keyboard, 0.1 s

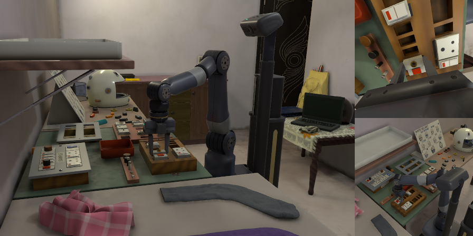R -63 417 1144, 0 100 0, 96 0 28, 47. Base. Camera 462, 0 25 97, 100 -1 0

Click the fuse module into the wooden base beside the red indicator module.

> f5 x10
